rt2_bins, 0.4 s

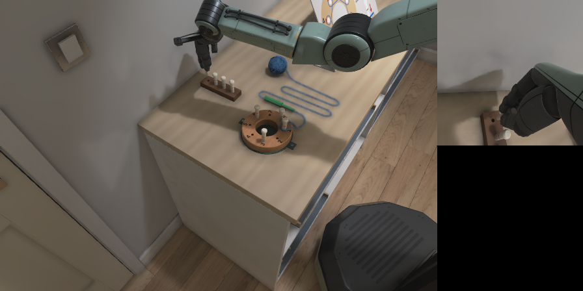R 791 297 896, 0 0 -100, 92 -40 0, 0, tips 19 43 148, 31 60 150, 8 66 150, -13 50 69. Base. Camera 34 712 1539, 54 -30 -79, -58 -81 -9

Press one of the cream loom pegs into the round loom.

0 94 128 166 127 127 137 255 128 130 127 128 127 128 128 126 127 127 129 128 128 128 128
